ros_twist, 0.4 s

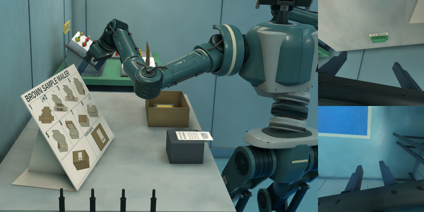R 456 -238 1034, 14 0 -99, -3 100 -1, 40. L 313 641 1019, 43 43 -79, -71 71 0, 110. Base. Camera -1333 912 1398, 90 -31 -30, -31 -95 4

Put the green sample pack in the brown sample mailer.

right_twist: {linear: {x: 0.000, y: 0.000, z: 0.000}, angular: {x: 0.00, y: 0.00, z: 0.00}}
right_gripper: {position: 0.040}
left_twist: {linear: {x: 0.074, y: 0.124, z: -0.146}, angular: {x: 0.00, y: -0.01, z: 0.60}}
left_gripper: {position: 0.106}
cmd_vel: {linear: {x: 0.000, y: 0.000}, angular: {z: 0.000}}
